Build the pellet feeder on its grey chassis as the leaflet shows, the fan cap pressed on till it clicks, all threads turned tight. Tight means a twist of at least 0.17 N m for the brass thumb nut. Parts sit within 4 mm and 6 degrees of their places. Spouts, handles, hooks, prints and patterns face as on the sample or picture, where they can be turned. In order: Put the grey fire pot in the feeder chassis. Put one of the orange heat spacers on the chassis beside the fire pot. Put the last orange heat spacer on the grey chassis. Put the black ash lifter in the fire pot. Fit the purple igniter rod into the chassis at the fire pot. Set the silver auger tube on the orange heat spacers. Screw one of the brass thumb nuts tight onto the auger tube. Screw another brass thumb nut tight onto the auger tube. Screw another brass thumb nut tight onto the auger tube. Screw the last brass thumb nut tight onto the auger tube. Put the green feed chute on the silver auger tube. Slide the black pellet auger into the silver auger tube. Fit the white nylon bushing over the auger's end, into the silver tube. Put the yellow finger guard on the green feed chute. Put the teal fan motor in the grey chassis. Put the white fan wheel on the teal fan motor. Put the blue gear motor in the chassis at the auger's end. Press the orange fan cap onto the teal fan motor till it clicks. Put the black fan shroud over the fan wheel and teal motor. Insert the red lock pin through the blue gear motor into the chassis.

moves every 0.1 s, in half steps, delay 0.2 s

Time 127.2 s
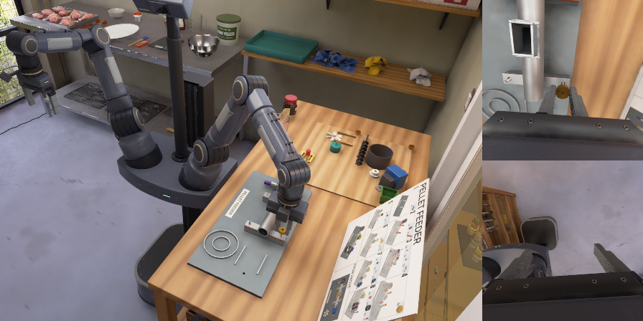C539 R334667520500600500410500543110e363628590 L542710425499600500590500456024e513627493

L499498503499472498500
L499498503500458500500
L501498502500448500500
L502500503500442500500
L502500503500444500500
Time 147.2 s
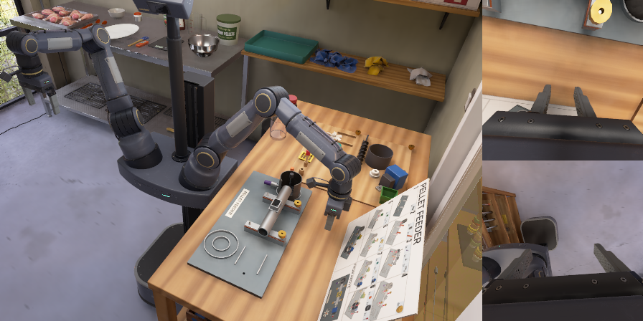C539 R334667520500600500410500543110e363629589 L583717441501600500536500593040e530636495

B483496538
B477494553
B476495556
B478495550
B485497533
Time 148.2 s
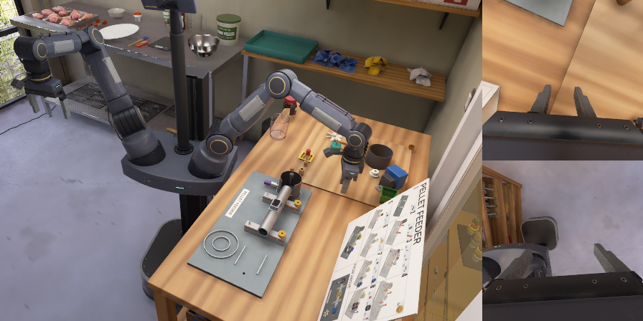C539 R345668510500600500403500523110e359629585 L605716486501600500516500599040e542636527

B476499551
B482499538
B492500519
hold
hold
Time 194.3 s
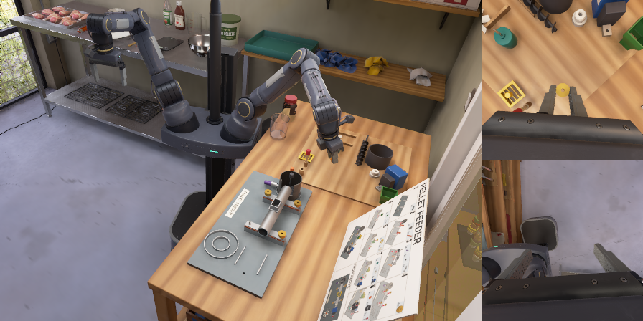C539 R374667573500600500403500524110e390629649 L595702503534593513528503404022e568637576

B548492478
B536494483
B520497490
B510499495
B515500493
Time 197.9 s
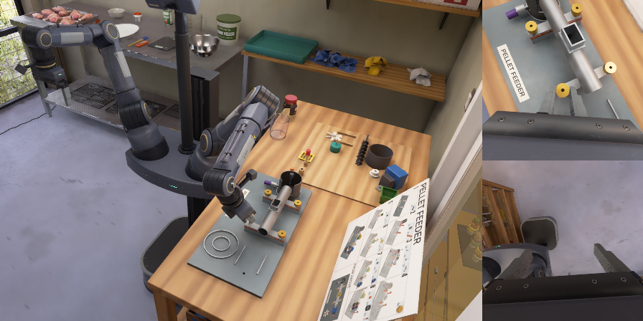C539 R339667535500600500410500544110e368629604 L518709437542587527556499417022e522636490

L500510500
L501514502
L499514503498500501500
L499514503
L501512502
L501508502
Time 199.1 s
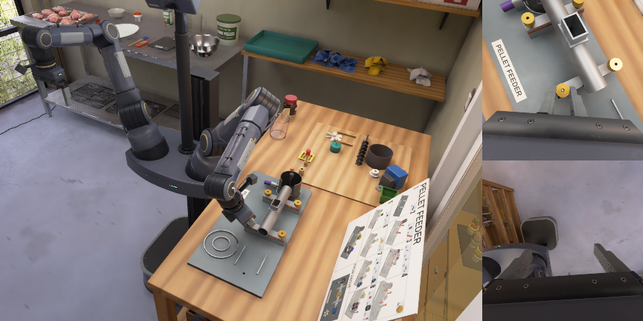C539 R339667535500600500410500544110e368629604 L517713437540587527556500417022e523637489

hold
hold
L500498504495494503500
L500498504485482506500
L502498503476470511500
L501500502470462517500
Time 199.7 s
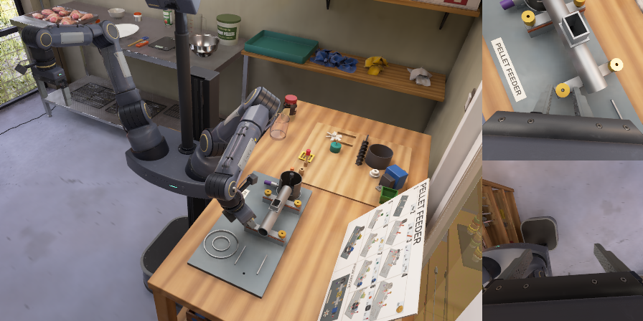C539 R339667535500600500410500544110e368629604 L517714437539589526558498418034e523637490

L501498502470458519500
L501498502470456519500
L501498502472456520500
L499498503474456524500
L499496503479460523500
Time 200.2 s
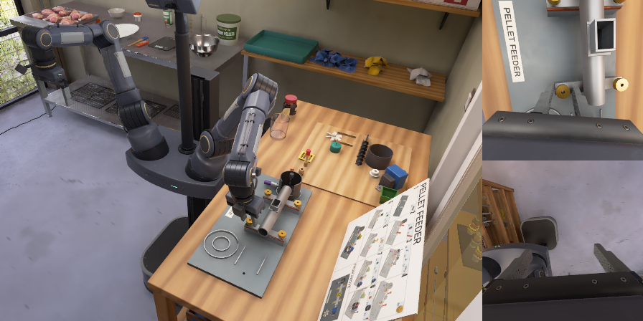C539 R339667535500600500410500544110e368629604 L518714437518598512583491445034e521630501

L501496502484466520500
L500498500489476513500
hold
L501498502498498501466
L501498502
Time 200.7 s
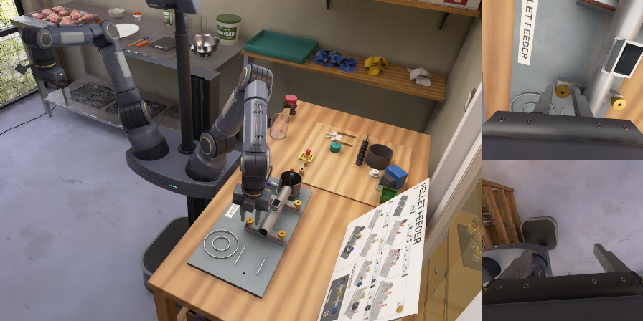C539 R339667535500600500410500544110e368629604 L518713437501600500596499473034e518626510

hold
hold
hold
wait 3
L501500502500546500500
L501502502500594500500
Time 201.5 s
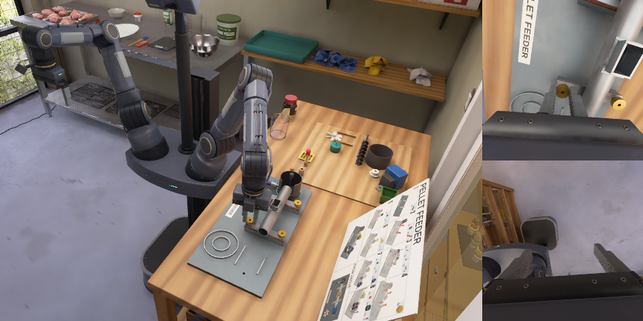C539 R339667535500600500410500544110e368629604 L518713437500600499596499473022e518626510

L501502502501618502500
L501502502501620502500e511504499
L501502502500620500500
L501502502500620500500
L501502502500620500500
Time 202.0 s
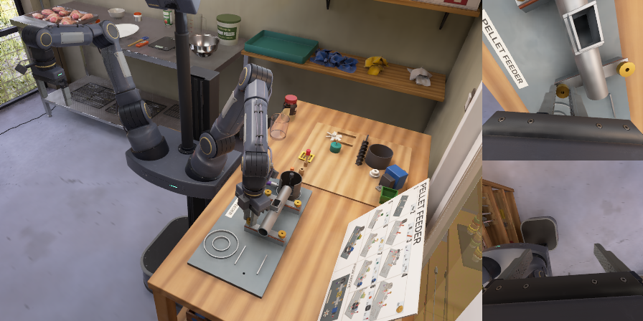C539 R339667535500600500410500544110e368629604 L518713437500600500553500415022e518626510

L500502500500622500500
L500502500500622500500
L500502500500622500500e512506498
L500502500500618500500
L500502500500622500500
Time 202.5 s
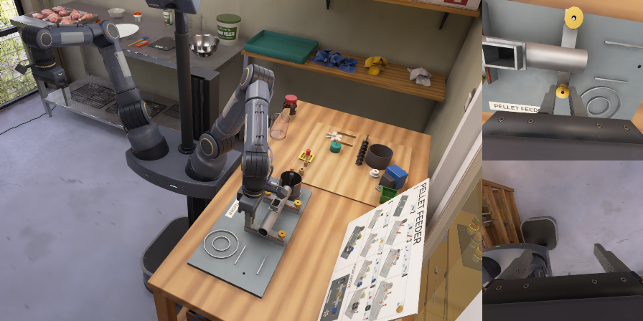C539 R339667535500600500410500544110e368629604 L518713437500600500451500413022e519627510

L500502500500620500500
L500502500500622500500
L500502500500620500500
L498502501500622500500e513506499
L498502501500622500500
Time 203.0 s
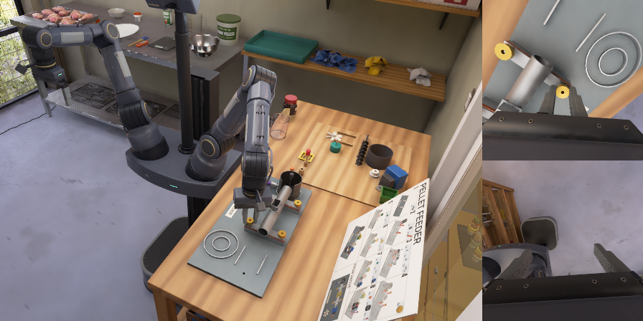C539 R339667535500600500410500544110e368629604 L518713437500600500400500499022e521627510

L499502503500622500500
L499502503500622500500
L499502503500618500500
L499502503500620500500e516510500
L499502503500620500500
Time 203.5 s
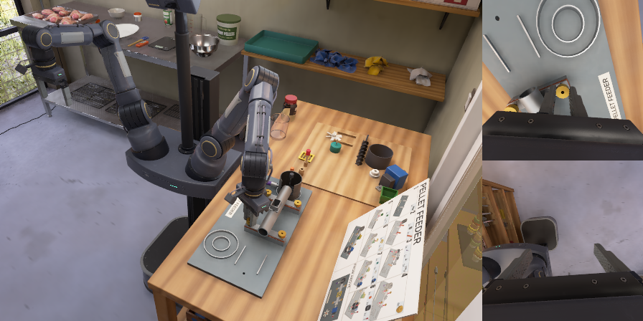C539 R339667535500600500410500544110e368628604 L518713437501600500451500587022e523628510

L499502503500620500500
L499502503500620500500
L499502503500618500500e528514500
L501502502500618500510
L501502502500620500500
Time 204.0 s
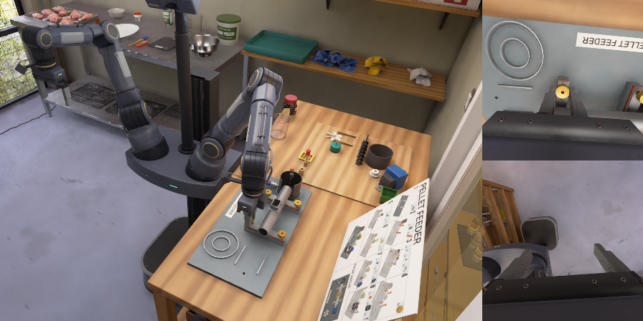C539 R339667535500600500410500544110e368629604 L518713437501600500553500585022e526630511

L501502502500612500500
L501502502500574500500
L501502502500522500500
L499500503500458500500
L499498503500410500500
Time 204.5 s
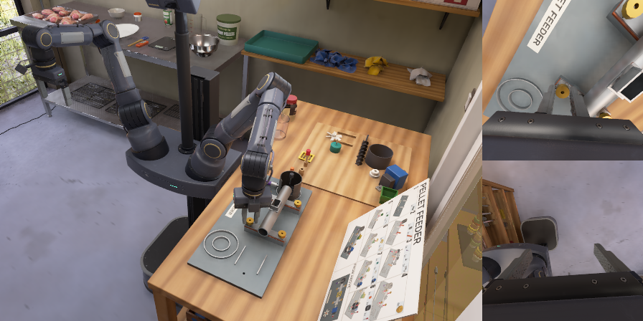C539 R339667535500600500410500544110e368628604 L518714437500600499600500508032e534634511

L498498501500384500500e469482499
L498498501500378500500
L499500503500382500500
L501498502500382500500
L500500500500382500500
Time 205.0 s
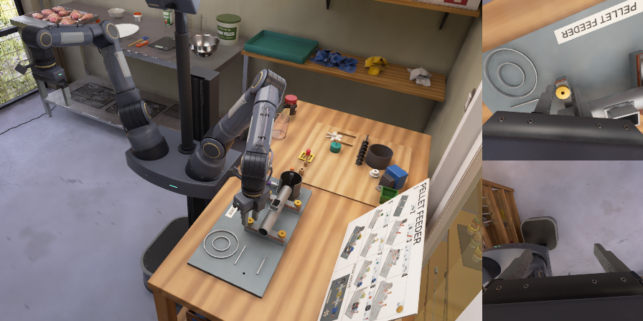C539 R339667535500600500410500544110e368629604 L517714437500600500570500571032e528631511

L500498500500382500500e494498497
L498498501500378500500
L501498502500380500500
L501500502500378500500
L501500502500382500500
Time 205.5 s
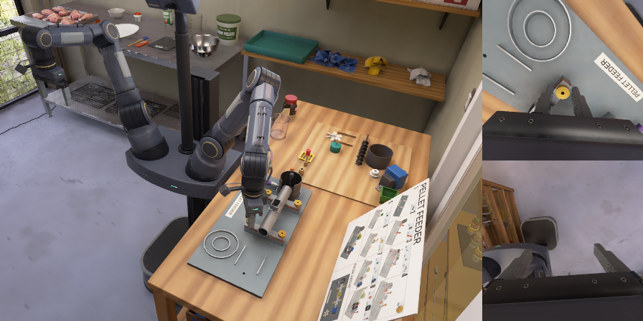C539 R339667535500600500410500544110e368629604 L517714437500600500474500596032e524629510

L499498503500380500500
L501498502500380500500
L501500502500380500500
L500500500500378500500e502500499
L501498502500380500500
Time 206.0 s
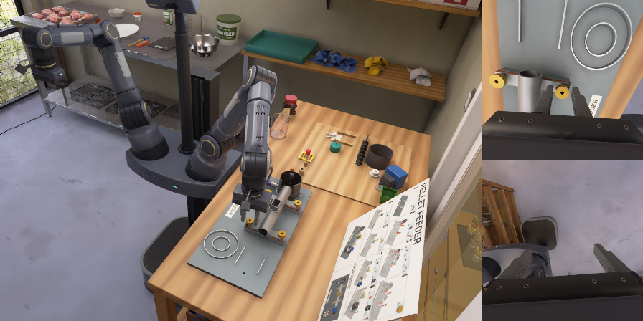C539 R339667535500600500410500544110e368629604 L517714437500600500403500525032e521627510

L501498502500380500500
L501498502500382500500
L501498502500382500500
L501500502500382500500
L499500503500380500500
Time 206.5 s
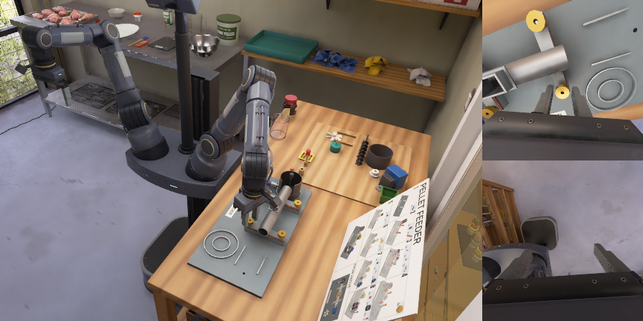C539 R339667535500600500410500544110e368629604 L518714437500600501432500427032e520627510

L499500503500380500500
L501498502500378500483
L501498502500382500500
L501498502499390498500e502500503
L499500503499426498500
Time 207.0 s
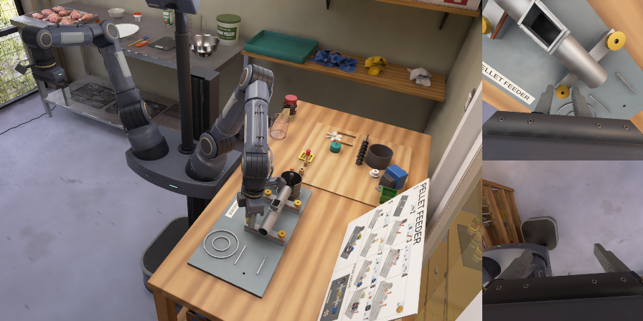C539 R339667535500600500410500544110e368629604 L518714437499600500530500405032e518626510

L501500502500472500500
hold
hold
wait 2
L500500500500546500500
L500500500498594501500
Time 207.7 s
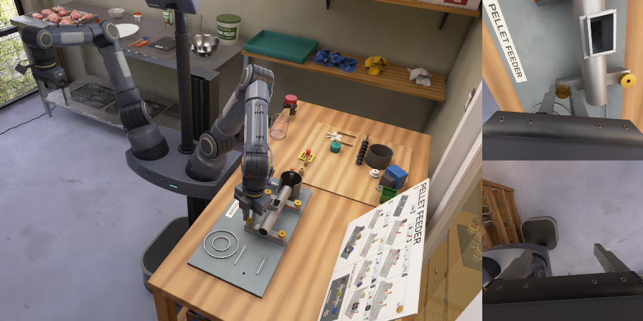C539 R339667535500600500410500544110e368629604 L518714437500600500574500433024e519626510

L500500500498618501500
L500500500500618500500
L500500500500618500500
L498500501500622500500
L498500501500620500500
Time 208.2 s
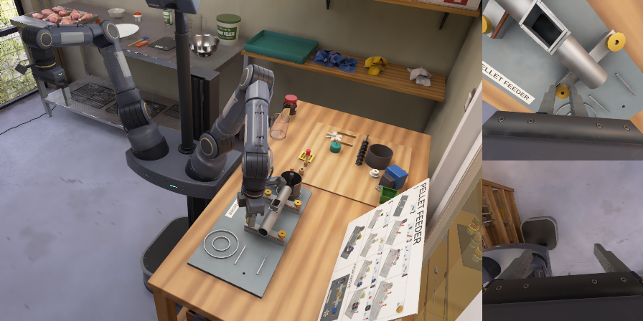C539 R339667535500600500410500544110e368629604 L518714437500600500511500401024e519626510

L498500501500620500500e510504501
L498500501500620500500
L499500503500620500500
L499500503500618500500
L499500503501622502500
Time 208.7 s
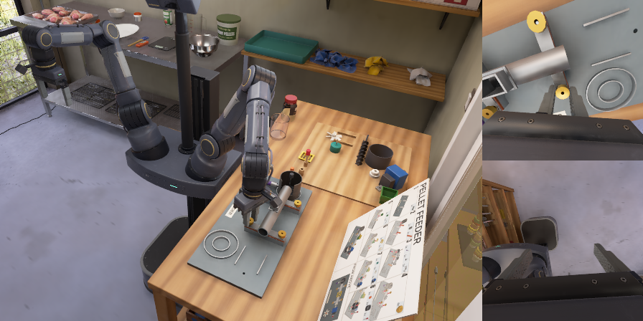C539 R339667535500600500410500544110e368629604 L518714437500600500418500443024e521627510

L499500503501618502500e512506500
L499500503500618500500
L499500503500618500500
L499500503501620502500
L499500503501622502500e513506502
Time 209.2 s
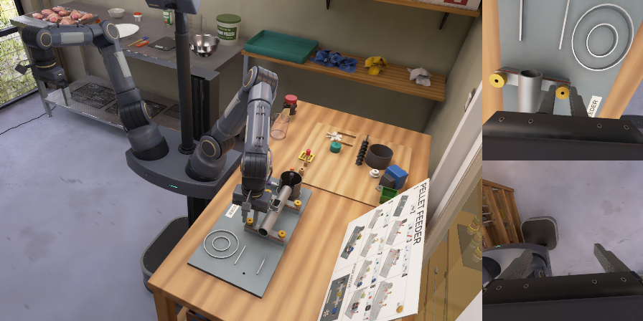C539 R339667535500600500410500544110e368629604 L518714437501600501410500543024e522628510

L499500503501620502500
L501498502500618500500
L501498502500620500500e515506503
L501498502500622500500
L501498502500622500500
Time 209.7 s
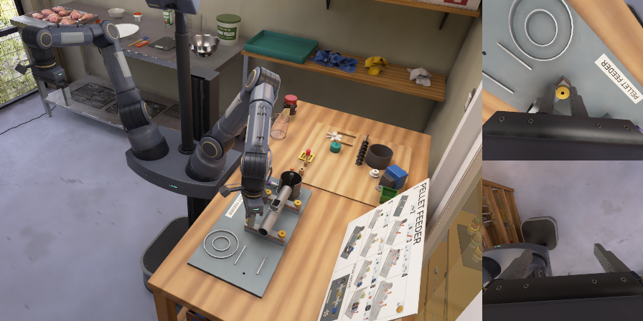C539 R339667535500600500410500544110e368629604 L517714437501600500492500600024e524629510

L501498502500622500500e522512502
L501498502500618500510
L501498502500620500508
L501498502500612500500
L501498502500572500500e527518499
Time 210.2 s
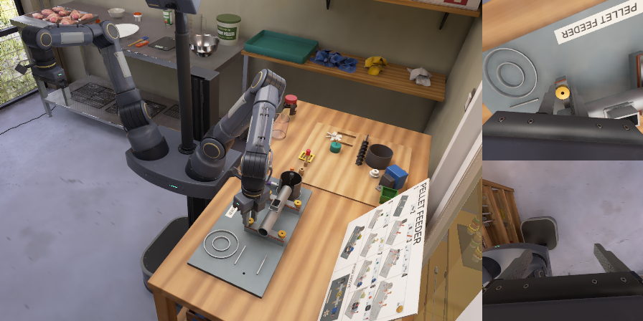C539 R339667535500600500410500544110e368629604 L517714437501600500583500555024e529631511

L501500502500522500500
L501500502500458500500
L499500503500410500500
L497498502500384500500
L498498501500380500500
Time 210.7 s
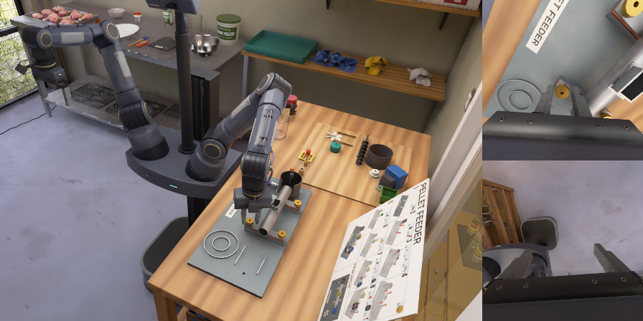C539 R339667535500600500410500544110e368629604 L518714437500600500599500517032e533634511

L501498502500382500500
L501500502500380500500e486492499
L501500502500378500500
L501500502500380500500
L500498500500382500500
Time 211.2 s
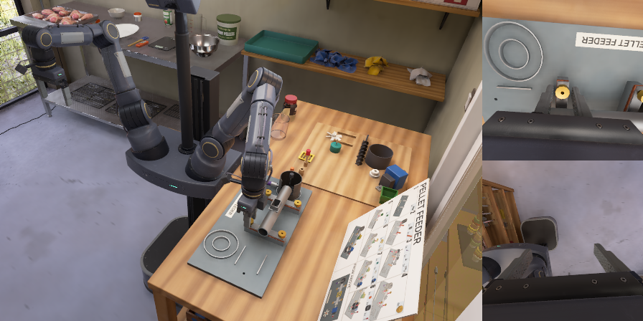C539 R339667535500600500410500544110e368629604 L517714437501600500535500594032e526629511

L498498501500382500500
L501498502500380500500
L501498502500380500500e497498499
L501498502500382500500
L501500502500382500500
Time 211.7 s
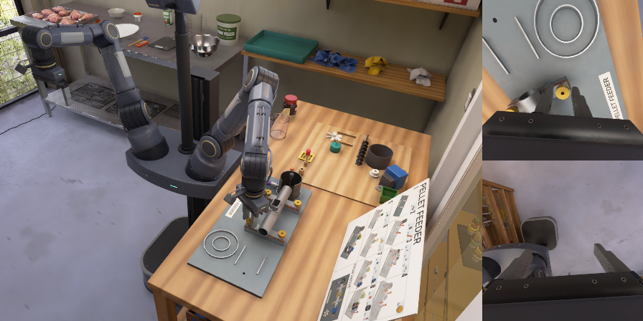C539 R339667535500600500410500544110e368629604 L517714437500600500436500577032e522628510

L498498501500380500500
L498498501500380500500
L501498502500380500500
L501500502500382500500
L501500502500382500500
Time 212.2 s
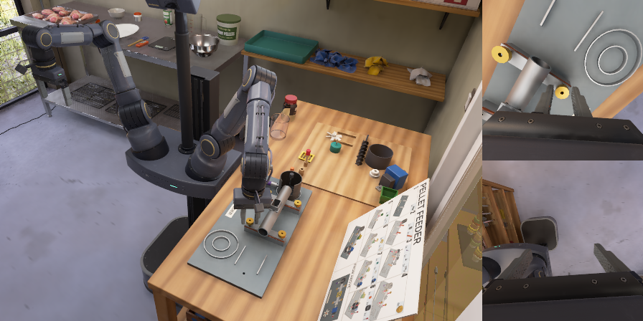C539 R339667535500600500410500544110e368628604 L517714437500600500402500482032e521627510

L501500502500382500500e501500502
L501498502500378500500
L502498503500382500500
L501498502500378500500
L501500502500382500484
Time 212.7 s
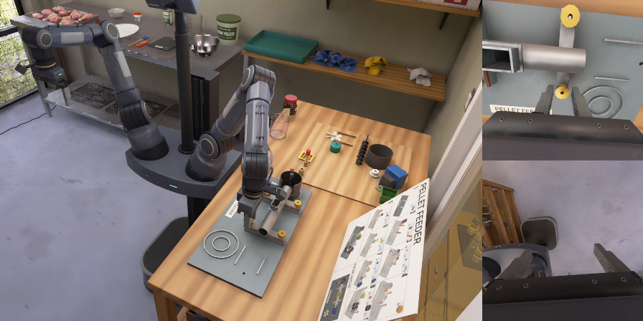C539 R339667535500600500410500544110e368628604 L518714437500600500467500406032e520627510

L501500502500382500500
L499498503500388500500
L499498503500428500500
hold
hold
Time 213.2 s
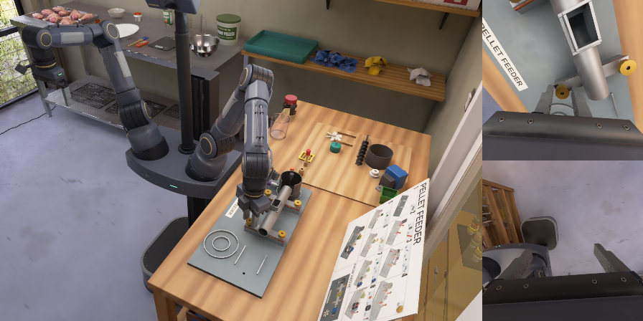C539 R339667535500600500410500544110e368628604 L518714437500600500565500424032e518626510

L501500502500500500500
hold
hold
L501500502500546500500
L501500502500594500490
L501500502500618500500e510504501
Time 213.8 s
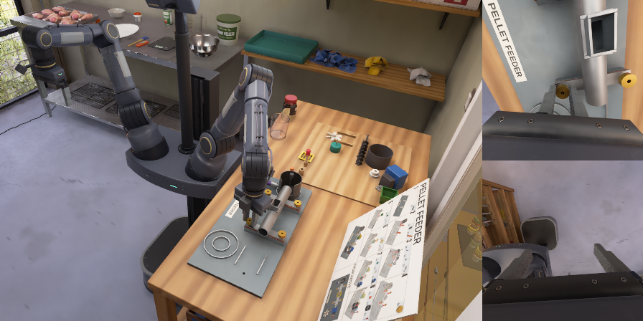C539 R339667535500600500410500544110e368628604 L518714437500600500574500433023e518626510

L501500502500618500500
L501500502500620500500
L500500500498618501500
L500500500498620501500
L500500500500618500500
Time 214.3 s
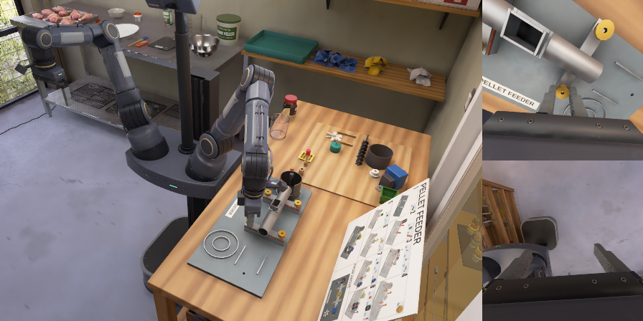C539 R339667535500600500410500544110e368629604 L518714437500600500489500401023e519627510

L500500500500618500500
L500500500498618501500e510504501
L500500500498620501500
L500500500500622500500
L498500501500620500500
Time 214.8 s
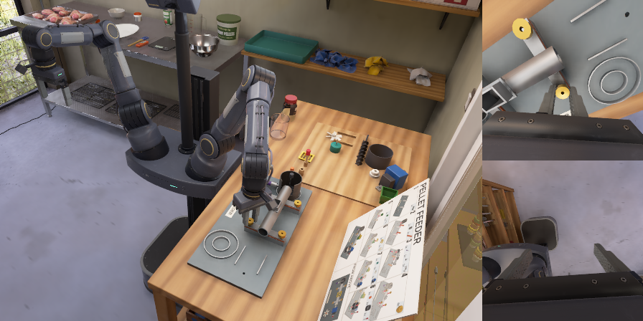C539 R339667535500600500410500544110e368629604 L518714437500600501409500459023e521627510

L498500501498618501500
L499498503498620501500e511504503
L499498503500620500500
L499500503500620500500
L499498503500618500500
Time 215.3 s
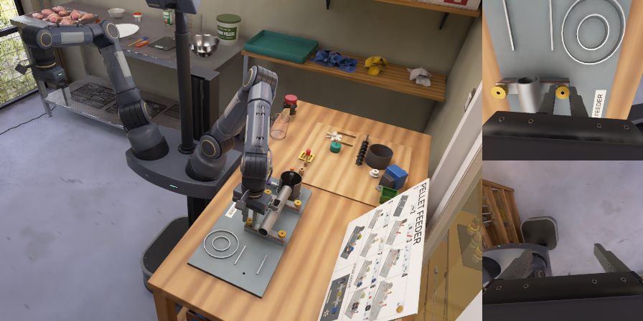C539 R339667535500600500410500544110e368628604 L518714437500600500420500560023e522628510

L499498503500620500500
L499498503500622500500
L499498503500620500500e517510502
L499498503500620500500
L501498502500620500500
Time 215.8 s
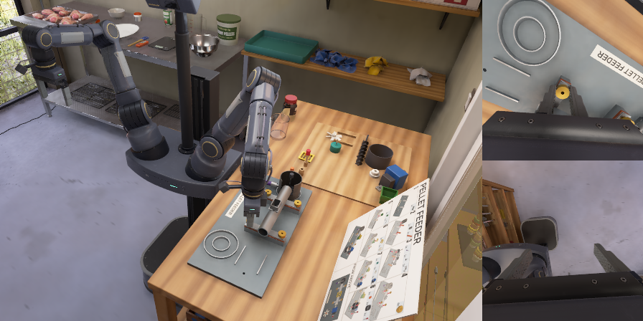C539 R339667535500600500410500544110e368628604 L518714437501600500513500599023e524629510

L501498502500620500500
L501498502500622500500e532520500
L501498502500612500500
L501498502500574500500
L501498502500530500500
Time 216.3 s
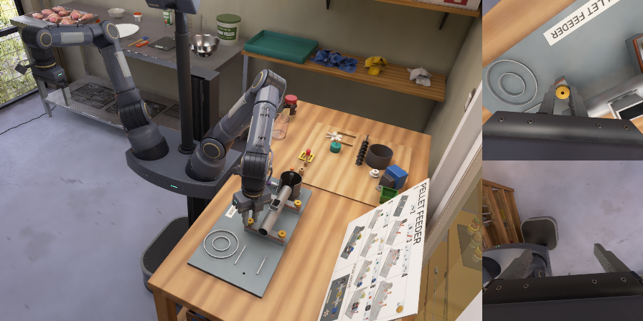C539 R339667535500600500410500544110e368629604 L517714437501600500593500538023e530632511

hold
hold
L501498502500502500510
hold
hold
hold
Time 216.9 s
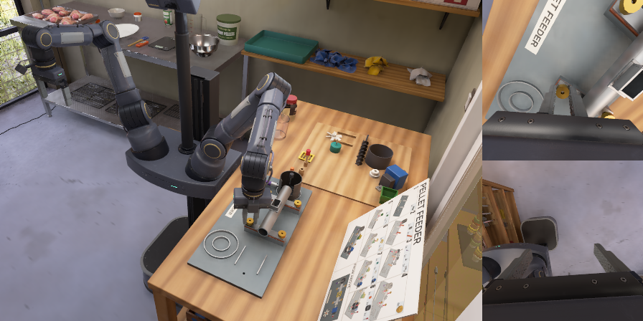C539 R339667535500600500410500544110e368629604 L518714437500600500600500506022e533634511

hold
L499500503
L499500503500492500500
L499500503500456500500
L499498503500416500500
L498498501500394500500
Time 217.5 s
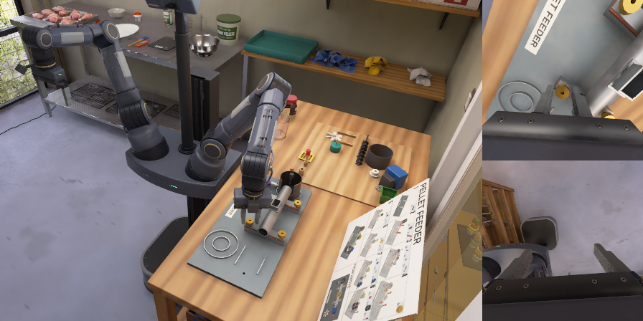C539 R339667535500600500410500544110e368629604 L518714437500600500600500507032e533634511

L498498501500390500500
L500500500500390500500
L501498502500390500483e487492498
L501498502500388500500
L501498502500396500500
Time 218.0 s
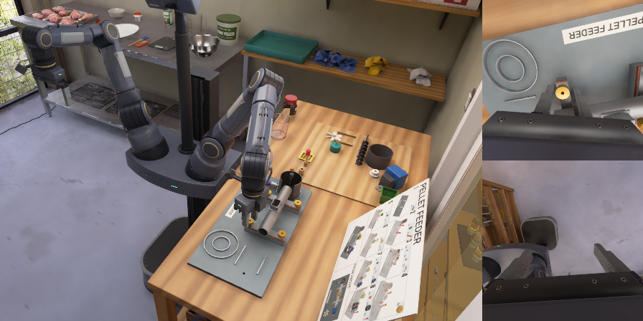C539 R339667535500600500410500544110e368629604 L517714437501600500560500580032e526630510

L501500502500434500500
L499500503500474500500
hold
hold
L501500502500500500492
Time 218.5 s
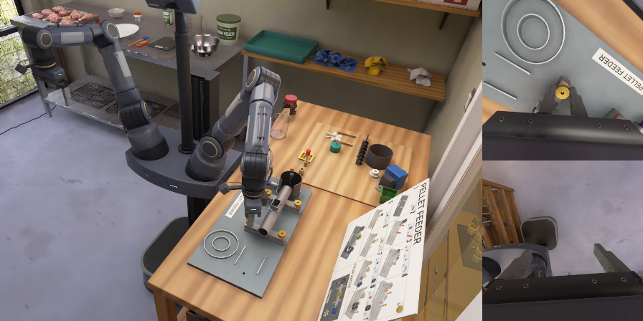C539 R339667535500600500410500544110e368628604 L517714437500600500495500600023e524629510

hold
hold
L501500502500550500500
L501500502500592500500e513508502
L501500502500578500500
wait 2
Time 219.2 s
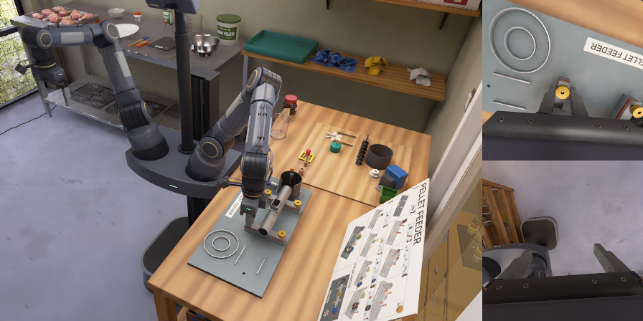C539 R339667535500600500410500544110e368629604 L518714437500600500532500595024e525629510

hold
hold
hold
L499500503500502500511
hold
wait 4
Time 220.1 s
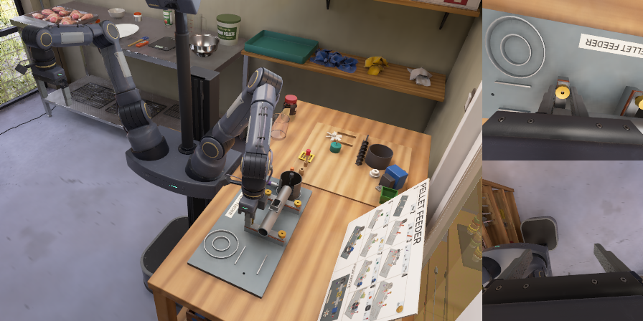C539 R339667535500600500410500544110e368629604 L517714437500600500538500593032e526630510

hold
hold
L504474503500498500500
L509450504499494498500
L529430511498478497500
L552428519498462497539
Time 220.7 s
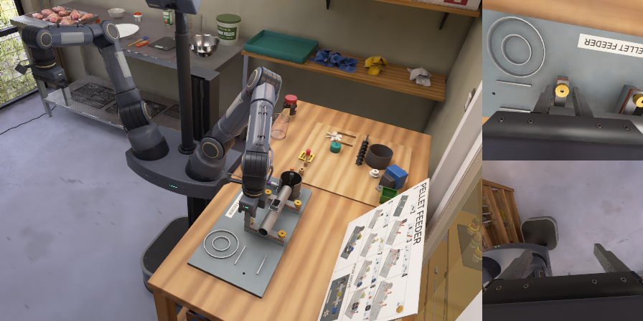C539 R339667535500600500410500544110e368629604 L518711437500600500537500593035e525629511

L579442527496444497500
L594466532495434496500
L601484533494428494500
L599496534494428494500
L601502533493428495500
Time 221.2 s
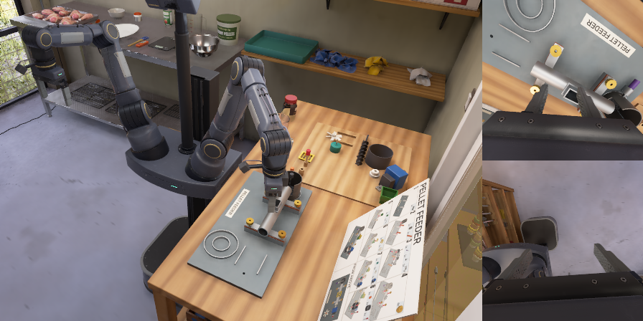C539 R339667535500600500410500544110e368629604 L535698443504600498495502600059e511622517

L601506533491428496500
L599508534491430496500
L599510534491430496500
L599512534491430496500
L600512531489430497500
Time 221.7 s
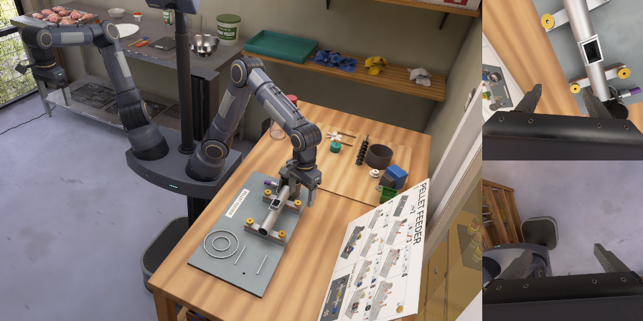C539 R339667535500600500410500544110e368629604 L561699451510599495436510576074e511622517

L602512534487428498500
L602510534487428498500
L598510532486430496500
L598512532485430497500
L598512532483430498500
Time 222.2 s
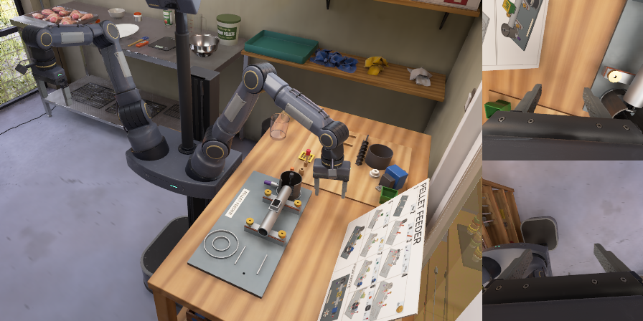C539 R339667535500600500410500544110e368629604 L587702460516599493404517522074e521626516

L599510534483430498500
L598510532484430500500
L598510532482430501500
L599510534481430499500
L599510534481430499500
